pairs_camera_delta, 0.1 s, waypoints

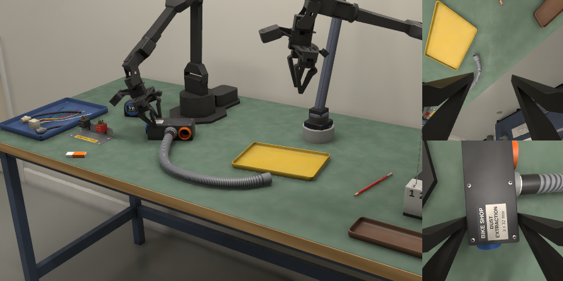R -181 -61 2007, 38 88 29, -15 37 -92, 66. L 213 -135 1495, -12 93 36, 6 36 -93, 53. Camera 777, -5 -92 -39

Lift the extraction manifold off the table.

R: position x=+4 y=+13 z=+6 rotation rx=+1.2 ry=-0.4 rz=-0.6 | L: position x=+0 y=+0 z=+0 rotation rx=+0.1 ry=-0.1 rz=-0.3
